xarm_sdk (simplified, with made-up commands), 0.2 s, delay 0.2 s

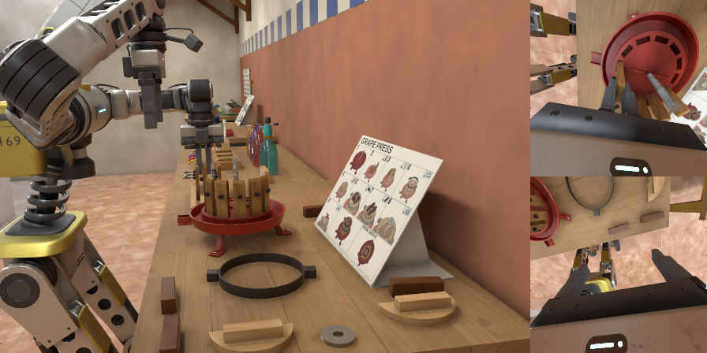R 260 -270 372, 0 0 -100, 0 -100 0, 110. L 346 76 201, 0 0 -100, 100 0 0, 11. Base. Camera 349 -1135 445, 13 97 -22, 99 -14 -3
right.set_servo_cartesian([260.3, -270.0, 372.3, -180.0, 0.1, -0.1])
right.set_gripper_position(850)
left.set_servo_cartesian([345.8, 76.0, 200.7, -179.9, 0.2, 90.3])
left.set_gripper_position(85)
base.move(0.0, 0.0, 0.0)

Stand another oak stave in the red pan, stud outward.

right.set_servo_cartesian([260.2, -270.0, 372.2, -180.0, 0.1, -0.1])
left.set_servo_cartesian([346.1, 77.6, 188.8, -179.9, 0.2, 90.2])
left.set_gripper_position(0)
